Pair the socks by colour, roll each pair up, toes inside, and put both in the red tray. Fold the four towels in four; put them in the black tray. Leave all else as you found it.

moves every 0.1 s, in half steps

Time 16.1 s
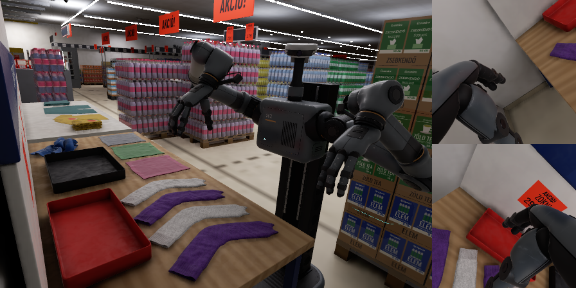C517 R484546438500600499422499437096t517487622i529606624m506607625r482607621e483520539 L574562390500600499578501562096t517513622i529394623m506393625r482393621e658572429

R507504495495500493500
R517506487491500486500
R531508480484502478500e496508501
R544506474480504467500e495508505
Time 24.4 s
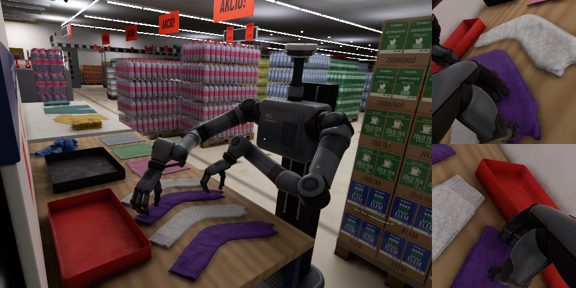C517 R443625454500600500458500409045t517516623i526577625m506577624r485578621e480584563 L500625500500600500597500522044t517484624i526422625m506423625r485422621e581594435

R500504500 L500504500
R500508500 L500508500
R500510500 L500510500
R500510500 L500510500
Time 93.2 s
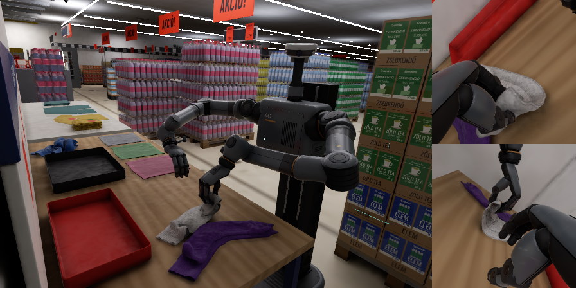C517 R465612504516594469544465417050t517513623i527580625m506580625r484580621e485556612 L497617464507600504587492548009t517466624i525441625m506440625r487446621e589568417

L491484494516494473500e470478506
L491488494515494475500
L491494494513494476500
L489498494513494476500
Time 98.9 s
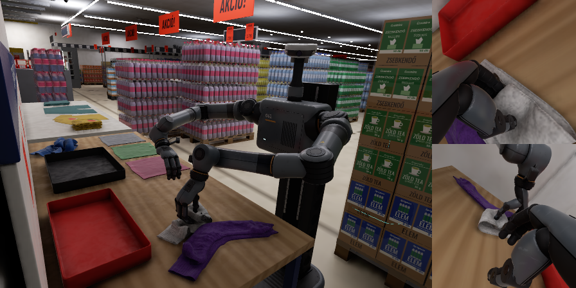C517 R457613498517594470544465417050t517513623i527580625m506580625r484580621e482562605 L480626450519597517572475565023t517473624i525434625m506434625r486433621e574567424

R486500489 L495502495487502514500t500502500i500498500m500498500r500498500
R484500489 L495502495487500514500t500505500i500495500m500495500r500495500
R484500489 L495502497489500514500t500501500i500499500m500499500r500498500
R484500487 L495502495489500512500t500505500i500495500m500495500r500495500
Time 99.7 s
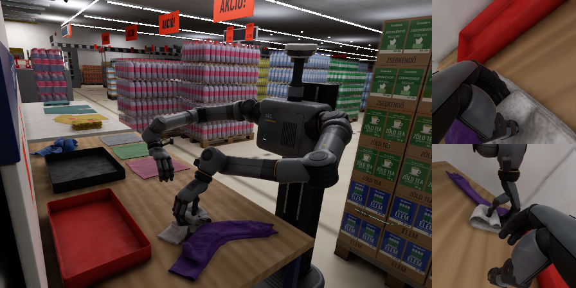C517 R451613492517594469544465417050t517513623i527580625m506580625r484580621e479566598 L477627448502600502574497567039t516481624i526425625m506426625r485425621e577569423

R486500489 L498502498497500504500t501503500i500499500m500499500r500499500
R488500491 L498494500t501508500i501494500m500494500r499494500
R488500491 L500486500t500503500i500499500m500498500r500499500
R488500489 L500472500t500508499i501494500m500494500r499494500
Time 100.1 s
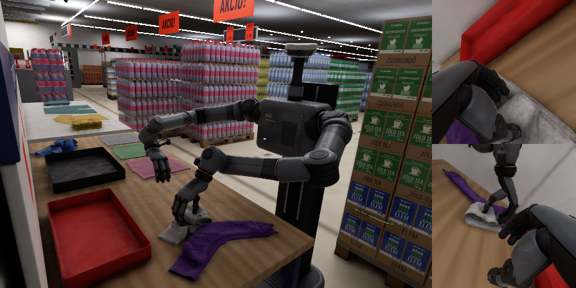C517 R448612490516594470543465417050t517513623i527580625m506580625r484580621e478567595 L477625447501600501574498567050t517488624i526421625m506421625r485421621e577568423

R488500489 L500464500t500502500i500498500m500498500r500498500
R489500492 L500458500t500504500i501494500m500494500r499494500
R489498494 L500458500t500501500
L500472500
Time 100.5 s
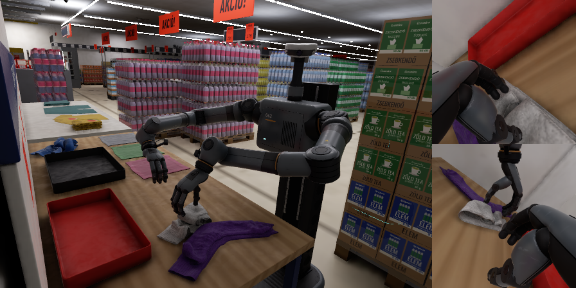C517 R445612488517594469544465417050t517513623i527580625m506580625r484580621e477567592 L477616447501600501575499567059t517491624i527416625m506415625r484415621e578565422

R498500498
L500498500
hold
hold
R500490500e498484502 L500490500e500486498
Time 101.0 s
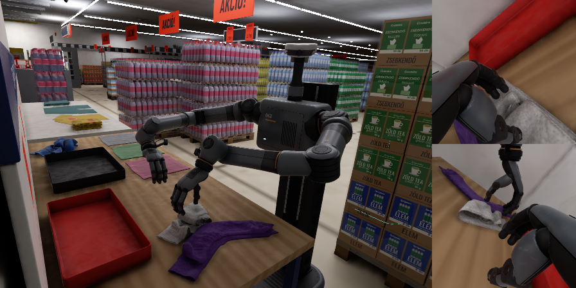C517 R445612488517594470543465417050t517513623i527580625m506580625r484580621e477568591 L477616447501600501575498567060t517491623i527415625m506415625r484415621e577565422

R500474500e498468502 L500474500e500470498
R502458500e500460502 L502460500e500462500
R502450500e500456502 L502450500e500456500
R500456502e500460500 L502456500e500458500
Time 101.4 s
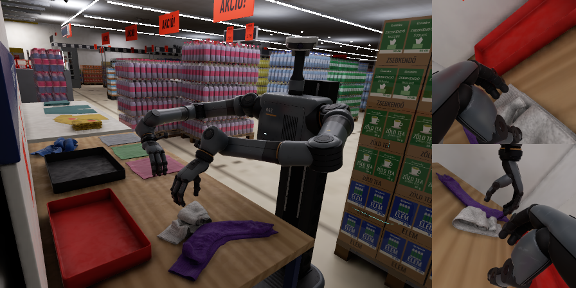C517 R445603488516594469544465417050t517513623i527580625m506580625r484580621e477559592 L477606447501600501575499567060t517491623i527415625m506415625r484415621e577557421

R500458500e500460500 L500458500e500460500
R500462500e500460500 L500462502e500462500
R500460500e500460500 L500462502e500462500
R500466500e500462500 L500466500e500462500
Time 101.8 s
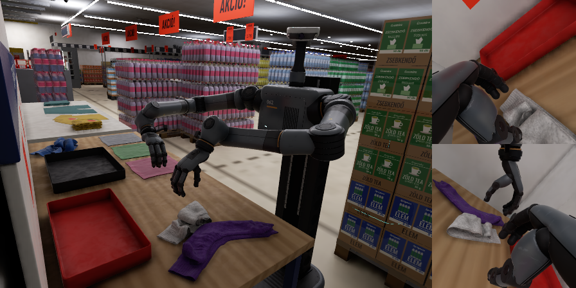C517 R445594488516594469544465417050t517513623i527580625m506580625r484580621e477551592 L477598447501600501575498567060t517491623i527415625m506415625r484415621e577548421

R500476500e500468498 L500476500e500468500
hold
hold
hold
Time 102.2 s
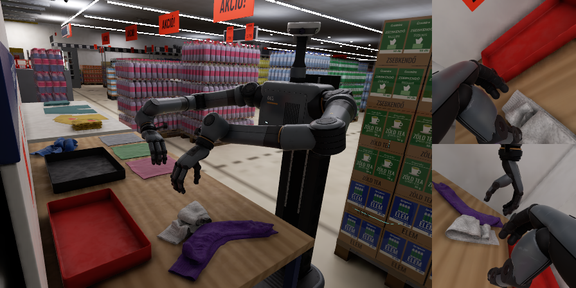C517 R445593488516594470543465417050t517513623i527580625m506580625r484580621e477547591 L477596447501600501575498567060t517491623i527415625m506415625r484415621e577544421

hold
hold
R516506499 L540508492500508500500t500499500i500501500m500501500r500501500
R531516498 L577520485500516500500i500502500m500502500r500502500
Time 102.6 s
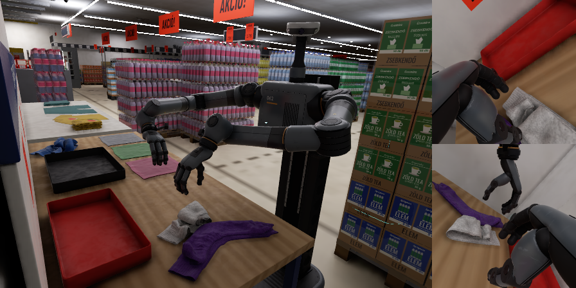C517 R447594488517594470543465417050t517513623i527580625m506580625r484580621e477547592 L482597446501600501577498563059t517491623i527415625m506415625r484415621e580544420

R538518496500500502500 L592524482500520502500
R538516496 L589524484500520502500t500498500
R533516497 L582526486500518500500t500495500i500502500m500501499r500501500e586492479
R531518498 L578526490500516498500t500499500i500500499r500502500e581484484
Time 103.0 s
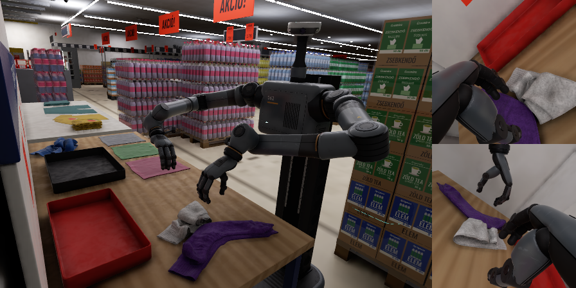C517 R455598487516594469544466417050t517513623i527580625m506580625r484580621e478548595 L501603443500600500586500552054t517488623i527418625m506417625r484417621e601544413

R529518498 L573524491500516500500t500496500i500502500m500502500
R531518498 L573524493500514500500t499500500
R531516496 L569524494500514500500t500496500i500502500m500501500r500501500
R531514496 L564526497500512500500t499500500i500501500r500501500
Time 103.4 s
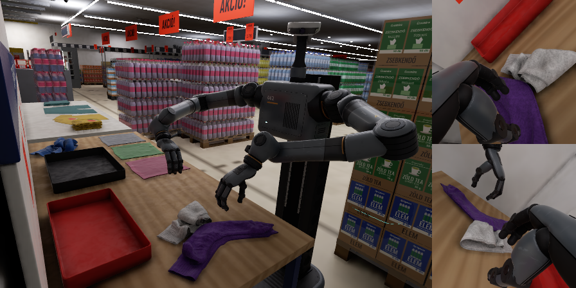C517 R462602486516594469544466417050t517513623i527580625m506580625r484580621e479548597 L517608441499600500591501542051t517486623i527419625m506419625r484418621e618542412

R529516496502500500500 L563528501500512500500t500501500m500501500
R529516496 L565528503500512500500t500501500r500501500
R533516497 L564528505500512502500
R533518497 L566528506500510502500r500501500
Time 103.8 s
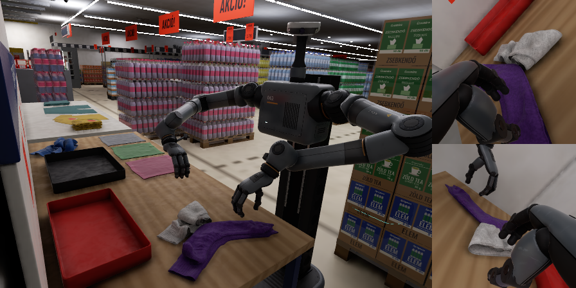C517 R468605486515594470544466417050t517513623i527580625m506580625r484580621e480549599 L531614442498600499594502534051t517487623i527419625m506419625r484419621e632539414

R533516497 L564530507500510502500i500501500m500501500
R531516496 L560530508500510502500i500501500r500501500
R527514497 L552528507500508502500t500496500i500502500m500501500
R523512497 L542528505500506502500t500499500i500501500m500501500r500501500
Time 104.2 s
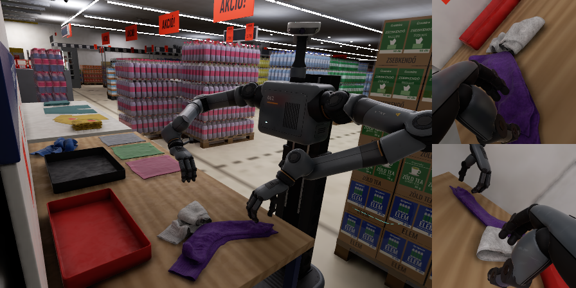C517 R475609485515594470544466417050t517513623i527580625m506580625r484580621e481550600 L543621444496600499596504527048t517485623i527421625m506420625r484420621e643537417

R517508497 L530526504t500496500i500502500m500501500
R511506498 L520522502500502500500t500501500i500501500e505498503
L510520500500502500500
L502518500i500499500
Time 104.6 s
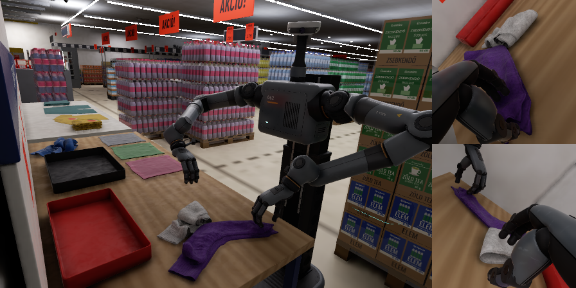C517 R477610485515594470544466417050t517513623i527580625m506580625r484580621e481550600 L547626444496600499597504526047t517485623i526422625m506421625r485421621e645536419

L500518502
L500516500
L500514500
L500512500
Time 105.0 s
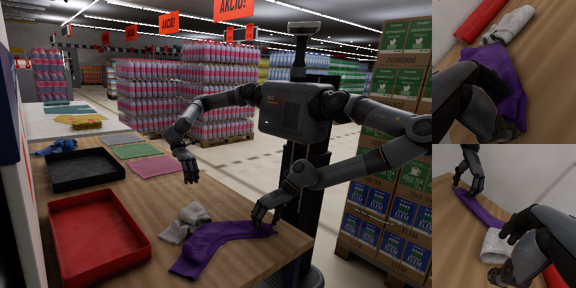C517 R477610485515594470544466417050t517513623i527580625m506580625r484580621e481550600 L547629444496600499597504526048t517486623i526421625m506421625r485421621e645539419

L500510500
L500510500
hold
hold
hold
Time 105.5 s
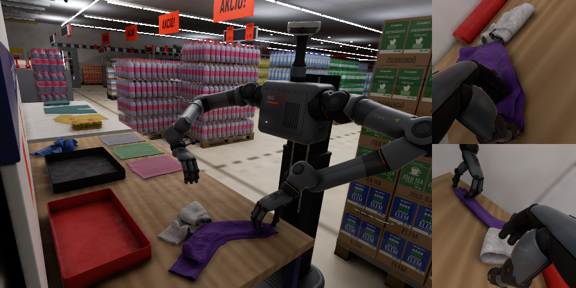C517 R477610485515594470544466417050t517513623i527580625m506580625r484580621e481550600 L546630444496600498597505526048t517486623i526421625m506421624r485421621e645541419

Lm500499500
hold
Lt500497500i500503500m500502500r500503500
Lt500496500i500502500m500501500r501506500
L498502500t500498500m500502500r500502500
Lm500500501r500504500
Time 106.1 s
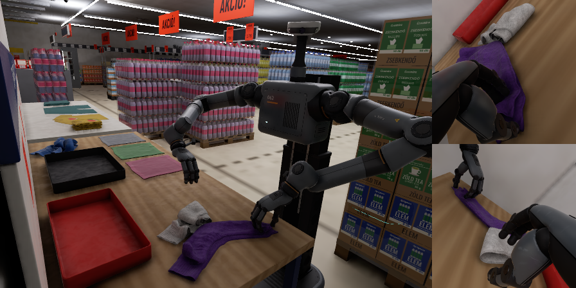C517 R477610485515594470544466417050t517513623i527580625m506580625r484580621e481550600 L546630444496600499597505526044t517483623i526423625m506423624r485424621e645541419

L498502498t500494499i500504500m500502500r500503500
L496502497t501488498i499507499m500503499
Lt501484497i499509499m500504499r500502500
L498502500t501487498i499508499m500505500r500503500
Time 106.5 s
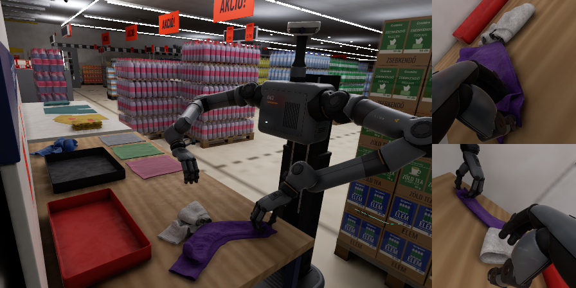C517 R477610485515594470544466417050t517513623i527580625m506580625r484580621e481550600 L545630444496600499597505526027t517471621i526429624m506426623r485428621e644541418

L498502500t501491498i499507499m500505500r500504500
L498502500t500494499i500506499m500505500r500505500
L498502500t500495499i500506499m500505499r500505500
L498502500t500496500i500505500m500504500
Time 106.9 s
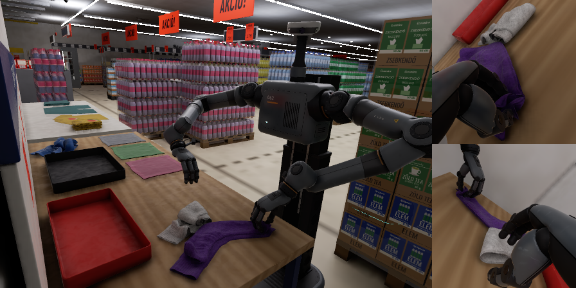C517 R477610485515594470544466417050t517513623i527580625m506580625r484580621e481550600 L545631444496600499597504526013t518463620i525435623m506432623r486433621e644541418

L496502497t500496500i500504500m500503500r500503500
L496500497i500504499m500503500r500503500
Lt500496499i500505499m500503500r500504500
L498502500t500496499m500503500
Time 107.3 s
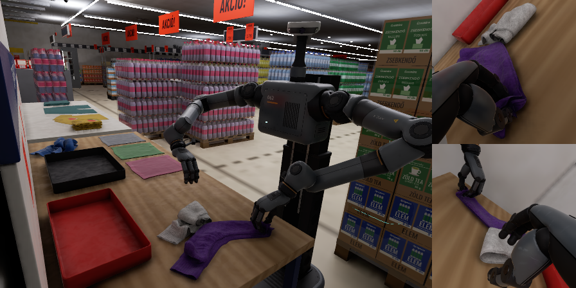C517 R477610485515594470544466417050t517513623i527580625m506580625r484580621e481550600 L544630443496600499597504526006t518460620i525440623m506436623r486437621e643542418

L496500499i500504500m500503500r500503500
L496500499t501497499r500502500
Lt501496499i500504499m500503500r500502500
Lt501495499r500502500
Lr500502500
Li500504499m500502500r500502500
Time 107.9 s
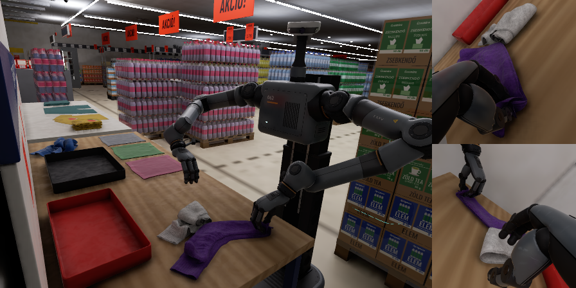C517 R477610485515594470544466417050t517513623i527580625m506580625r484580621e481550600 L544630443496600499597504526002t518459621i525441623m506439623r486442621e643542418

Lt501494498
Li500505499m500502500
Lm500502500r500501500
hold
Lt501493498i500505499m500503500r500502500
Li500506499
L498500500
L496492497504500493500t501492497i499506498m500503499r500502500
L495482497505500485500t501491497i499507498
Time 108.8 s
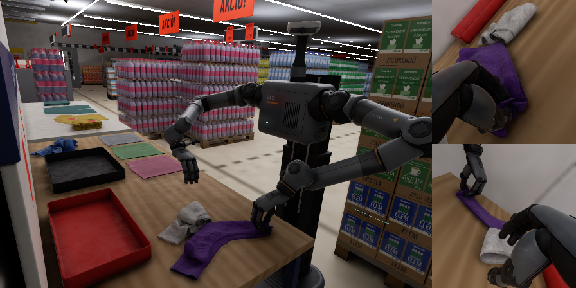C517 R477610485515594470544466417050t517513623i527580625m506580625r484580621e481550600 L543629443500600500597500526001t517460621i525442624m506442624r487444621e642541417

L492478498504500480500
L492478498504500478500
L490482498507500477500t501490497m500503499r500501500
L490486498507500477500
